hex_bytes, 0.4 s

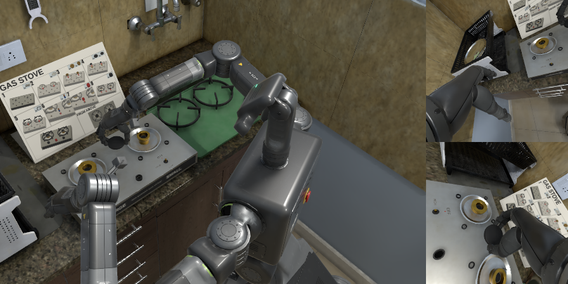R -262 1058 989, 0 100 0, -100 0 -1, 48, tips 15 14 124, 23 77 125, 6 77 125, -10 43 56, -22 41 51. L -282 928 606, 0 100 0, 89 0 -45, 96, tips 15 12 123, 21 -106 124, 4 -106 125, -13 -107 122, -28 -104 102. Base. Camera 2039, 4 72 69, 100 -6 0

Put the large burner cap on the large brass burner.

AACB5E7EB7FF7FD847A738008008008008008008008008008008008008008008007FB801801800800800000800800800800800800800800800800800800800800800800800800
